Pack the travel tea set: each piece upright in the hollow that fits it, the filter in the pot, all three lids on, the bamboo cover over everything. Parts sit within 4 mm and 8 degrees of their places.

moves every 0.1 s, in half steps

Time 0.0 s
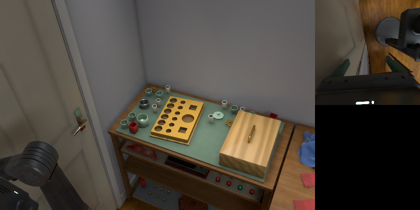C541 R307753435500600500584500446110e393679403

R504498500
B502500498
B509500494
B518501489
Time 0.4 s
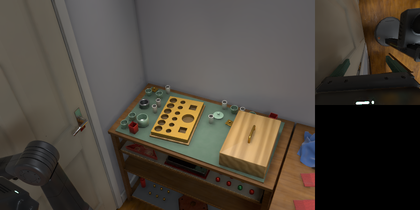C541 R308752438501600500583500445110e393679405

B528501483
B536501477
R504500502 B544501473
B551502468
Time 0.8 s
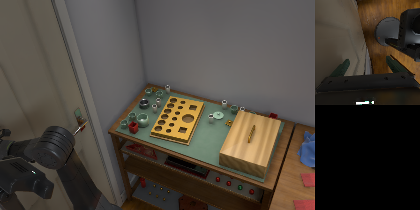C541 R319752456500600500580500440110e403679418

B556502464
B561501461
B565501459
B568501457
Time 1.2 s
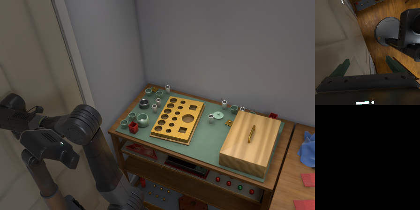C541 R342753487501600500572500431110e420679440

B570501456
B570501456
B568501457
B566501458
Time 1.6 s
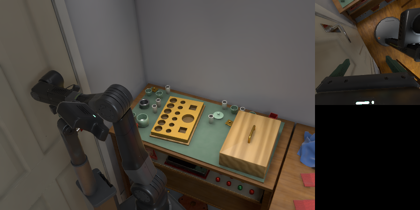C541 R376753524500600500561500421110e444679463

B563501460
B558501463
B552501467
B545501471
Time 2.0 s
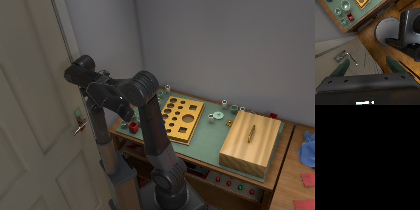C541 R405753547500600500553500415110e466679480

B538501476
B530501481
B522501486
B512501492
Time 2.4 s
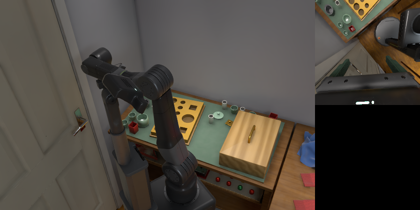C541 R419753556500600500548500412110e479679487

hold
hold
hold
hold
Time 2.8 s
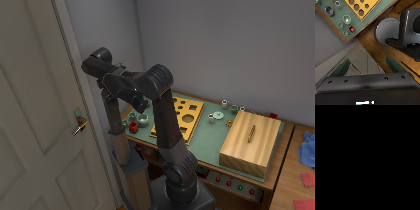C541 R419753557500600500548500412110e479679488

hold
R503524515500502500460
R501550532500506500460
R499574547500508500460
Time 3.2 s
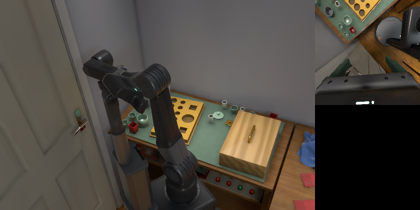C541 R419760562501600500545499411098e477680491

R498586554500510500500
R499592556502510501474
R498590558502510501500
R500590559502510501500
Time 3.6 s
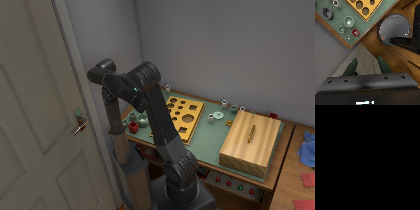C541 R418780574501600499538499408061e467685502

R500592559502510501500
R500592559502510501500
R498590558502510501500
R498590558500510500500
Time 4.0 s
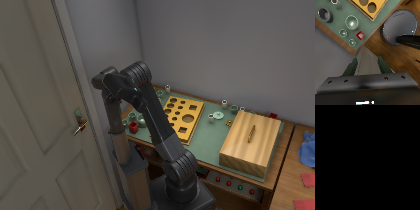C541 R417800587501600500531499405061e458693516

R498590558500510500500
R498592558502510501500
R498592558502510501500
R498590558502510501500
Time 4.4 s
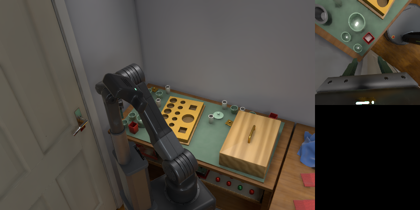C541 R417821600501600499524499403061e450705531

R499590556502508501500
R499584547502508501500
R500576538501506503500
R500556521502504501500
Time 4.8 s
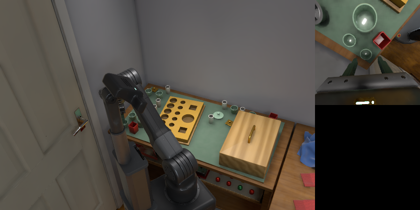C541 R416839610500600499519499402061e445719544

R502534508502502501500
R502516501
R503510499
hold
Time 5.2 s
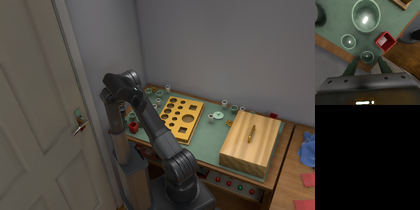C541 R416843611500600500518500402061e444723546

R501500498
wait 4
R503498499
hold
hold
R503514499
R503530499
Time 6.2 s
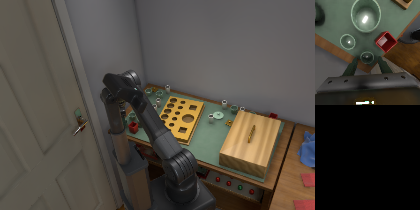C541 R416845611500600500518500402061e443723546

R503532499
R503520499
R503508499
hold
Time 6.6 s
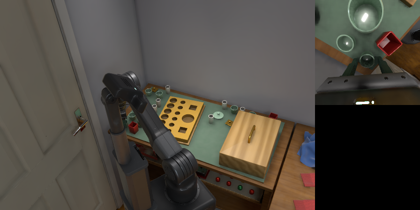C541 R416849611500600500518500402061e442726548

hold
hold
R501498498500500500476
hold
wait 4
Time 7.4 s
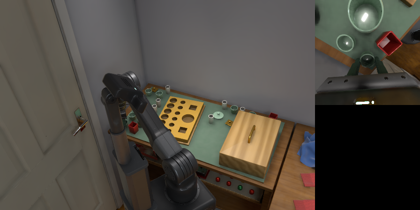C541 R416849611500600500518500402044e442726548

hold
R503500499500500500492
R504484500
R506458501500498500500
R519434508500492500500
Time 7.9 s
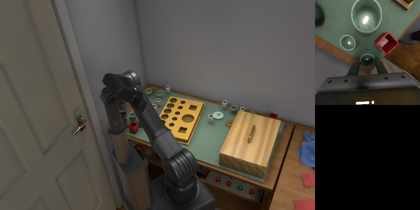C541 R417843611500600500520500402044e443724547

R541424520500486500500
R564430533500478500500
R581450544500470500500
R590470549500464500500
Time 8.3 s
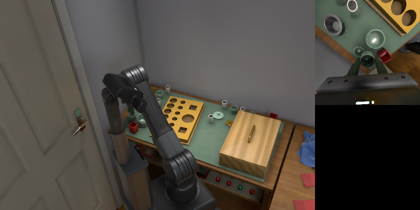C541 R432830619500600500538500407044e453717546

R593484551500464500500
R594494549500464500500
R594500549501464498500
R593498551501464498500
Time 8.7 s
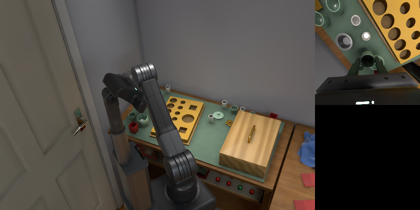C541 R449829628500600500559500419044e463718553

R594498549500464500500
R594498549500464500500
R593500551501464498500
R593500551501464498500
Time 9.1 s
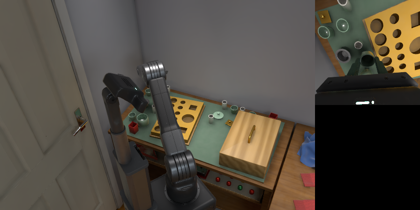C541 R472829641500600500581500441044e474722560

R594504549500464500500
R589508546502466501500
R578516540500468500500
R558518531501476498500
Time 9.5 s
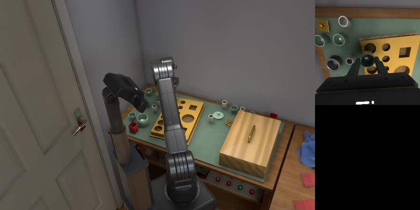C541 R490832650500600499593500463044e484730567

R533516518501486498500
R515512506
R506510501
R503506499
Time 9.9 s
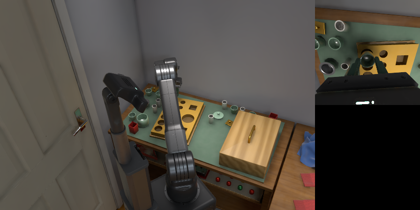C541 R494835652500600500594500466044e486734569

hold
hold
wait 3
R497498496
hold
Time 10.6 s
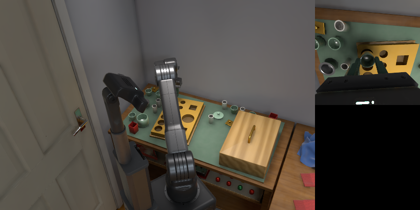C541 R494835652500600500594500466044e486734570

hold
hold
R499508497500498500500
R499520497
R499524497
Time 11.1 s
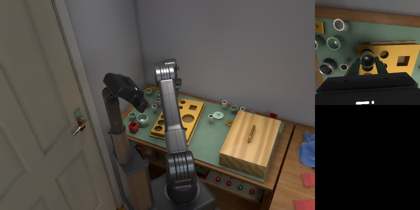C541 R493838652500600500594500467044e486735570

R499522497
R499522497
R499524497
R501518498
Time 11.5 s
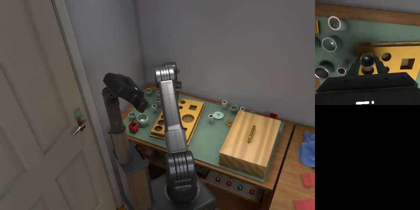C541 R493843652500600500594500467044e485738572

R501510498
R501504498502500501500
hold
hold
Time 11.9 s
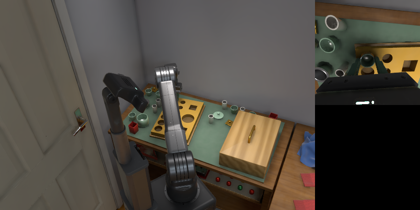C541 R493845652500600500594500467044e486739572

hold
R499498497500500500517
hold
hold
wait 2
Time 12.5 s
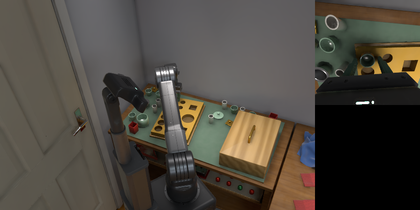C541 R493845652500600500594500467061e486739572

hold
R499484497
R493462496
R473452487500494500500
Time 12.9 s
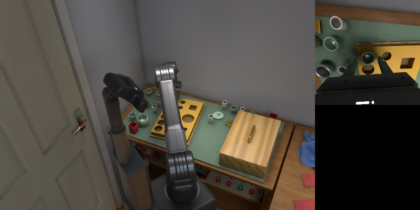C541 R492840651500600500595500467061e485736571

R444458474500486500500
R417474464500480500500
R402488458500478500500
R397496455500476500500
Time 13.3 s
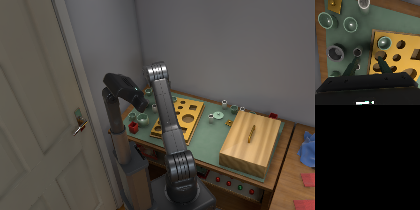C541 R474835644500600500598500482061e477729565

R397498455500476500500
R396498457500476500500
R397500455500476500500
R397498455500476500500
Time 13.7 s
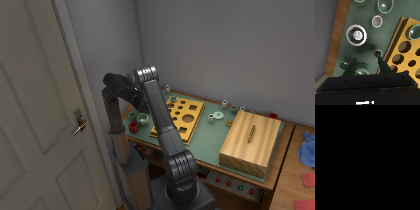C541 R451836635500600500600500500061e465725559

R397498455499476502500
R402506458499478502500
R415518463500480500500
R440528472500486500500
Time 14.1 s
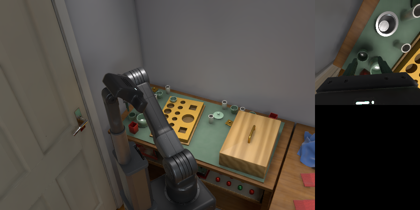C541 R431838627500600500599499516061e453725554

R469528486499492502500
R489522494
R499514497
R501508498
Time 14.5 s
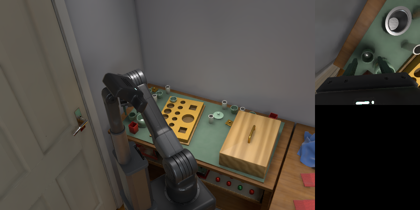C541 R428843626500600500598500518061e450728555

hold
hold
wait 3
R504498500
hold
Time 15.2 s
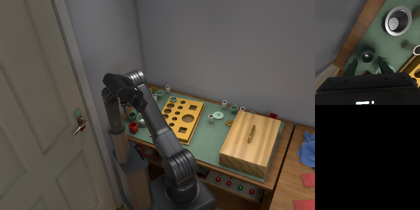C541 R428843626500600500598500518061e450729555

hold
hold
R501516498
R501530498
R501530498
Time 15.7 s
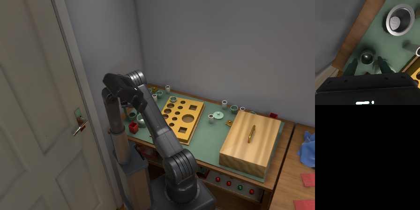C541 R428846626500600500598500518061e450730556

R501518498
R503508499
hold
hold
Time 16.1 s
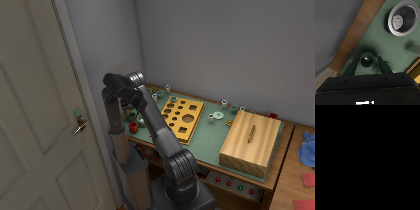C541 R428849626500600500598500518061e449732557

hold
R501498498500500500476
hold
hold
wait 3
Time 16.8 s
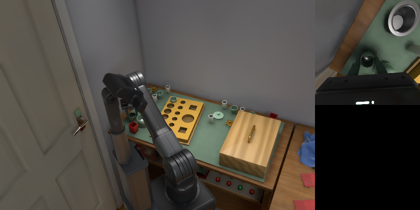C541 R428849626500600500598500518043e449732557

R503484499
R503456499500500500493
R515432501500500500504
R535418507
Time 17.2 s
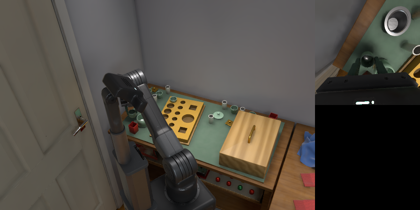C541 R429843626500600500598500518043e451727554

R559424514500500500500
R581442519
R597464523
R603480524
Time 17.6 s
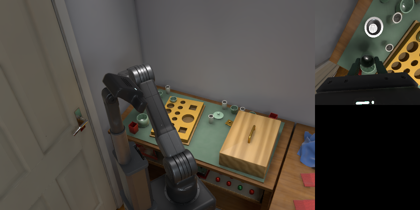C541 R445828630500600500598500518043e462720553

R604490522
R604496522
R604500522
R603504524
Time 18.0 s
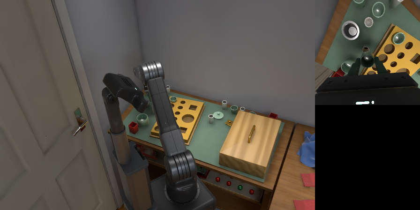C541 R468827635499600500598501518043e473719557

R597510523
R585516519
R565518515
R539516508
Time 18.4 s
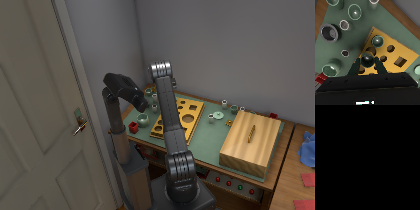C541 R486830640499600499598501518043e482722561

R518514501
R505508498
R501504498
hold
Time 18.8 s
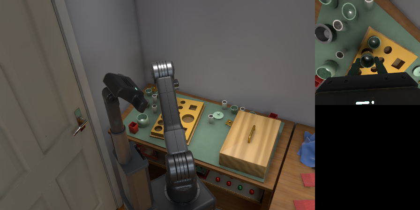C541 R489833640500600500598500518043e483723563

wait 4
R499498497
R497498496
hold
hold
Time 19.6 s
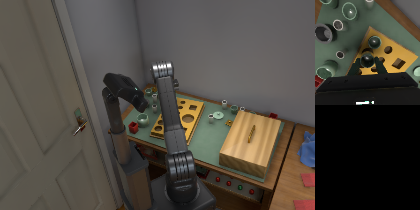C541 R488833640500600500598500518043e483723562

R501498498
R501502498
R501516498
R500530496
R500530496
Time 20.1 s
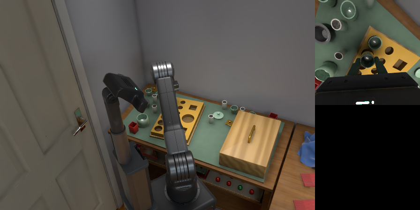C541 R488836640500600500598500518043e483725564

R501522498
R500522500
R501526498
R499522497
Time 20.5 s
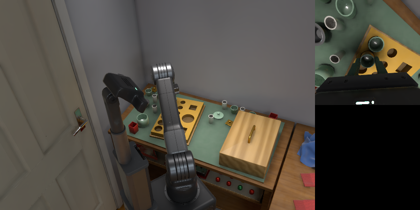C541 R488843640500600500598500518043e483728566

R501512498
R501504498
hold
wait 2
R499498497500500500518
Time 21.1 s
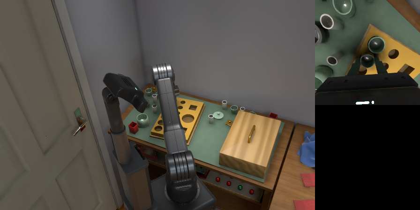C541 R489844640500600500598500518043e483729566

hold
hold
hold
hold
hold
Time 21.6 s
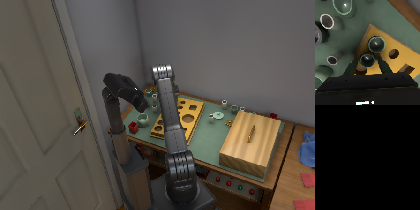C541 R488844640500600499598500518061e483729566

R503484499
R505458498
R524442493503502499500
R552444483
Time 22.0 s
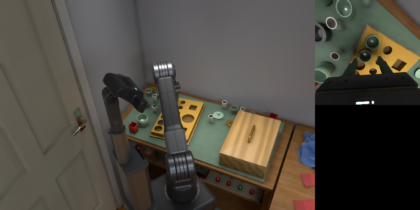C541 R492836639500600501598500518061e484725563

R580458478502504501500
R596478475502504501500
R604492472503504499500
R607496471504506500500
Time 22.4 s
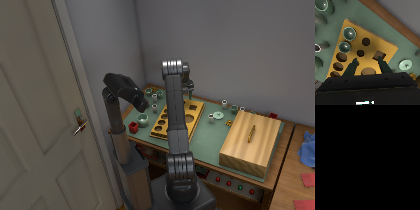C541 R513832633500600503599500515061e495718559

R607498471504506500500
R607498471503506499500
R606498473503506499500
R606500473503506499500
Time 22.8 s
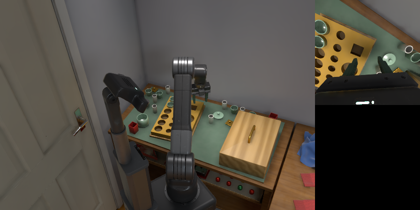C541 R536832627499600505599500510061e507716557

R605498470503504499500
R605498470503504499500
R607498471503506499500
R606498473503506499500
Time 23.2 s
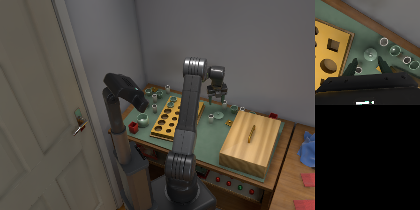C541 R557832622500600507600500507061e520716554

R604498472503506499500
R605498470504506500500
R605498470504506500500
R605498470503504499500
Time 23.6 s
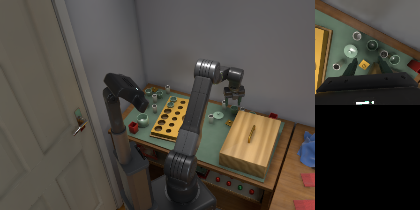C541 R582832615500600510600500502061e533719551

R604502472503504499500
R604506472503506499500
R593518475503506499500
R575536479503504499500
